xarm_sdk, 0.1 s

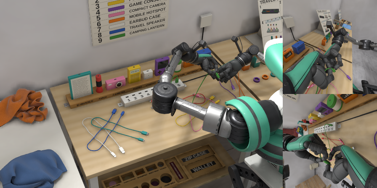R 464 28 158, -56 83 1, 55 38 -74, 7, tips 21 30 107, 22 59 108, 7 44 63, -10 42 56, -22 41 51. L 482 28 174, -63 -36 -68, -59 80 12, 0, tips 18 -37 106, 19 -53 109, 6 -45 63, -10 -43 56, -22 -42 51. Base. Camera -656 928 1324, 67 -31 -67, -41 -91 1
right.set_servo_cartesian([464.4, 27.7, 158.3, -89.1, -41.9, 33.3])
right.set_gripper_position(63)
right.move_thumb(20.8, 29.6, 106.7)
right.move_index(22.1, 58.9, 107.7)
right.move_middle(6.8, 44.4, 63.3)
right.move_ring(-10.1, 42.5, 56.4)
right.move_little(-21.8, 41.4, 51.4)
left.set_servo_cartesian([482.0, 28.2, 173.9, 170.2, -46.1, -136.6])
left.set_gripper_position(0)
left.move_thumb(17.8, -36.8, 106.1)
left.move_index(18.8, -53.4, 108.5)
left.move_middle(6.5, -44.7, 62.7)
left.move_ring(-10.0, -43.0, 55.9)
left.move_little(-21.9, -41.7, 51.1)
base.move(0.0, 0.0, 0.0)

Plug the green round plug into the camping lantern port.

right.set_servo_cartesian([464.3, 27.8, 158.4, -89.1, -41.9, 33.3])
right.set_gripper_position(94)
right.move_thumb(18.8, 28.6, 106.7)
right.move_index(19.9, 64.6, 107.8)
right.move_middle(6.8, 42.4, 70.3)
right.move_ring(-10.2, 40.8, 59.9)
right.move_little(-20.8, 39.4, 56.4)
left.set_servo_cartesian([482.1, 28.2, 173.9, 170.2, -46.1, -136.6])
left.move_thumb(17.8, -42.8, 103.1)
left.move_index(19.8, -46.4, 104.5)
left.move_middle(6.5, -44.7, 63.3)
left.move_ring(-10.1, -43.5, 55.5)
left.move_little(-21.6, -41.9, 51.3)
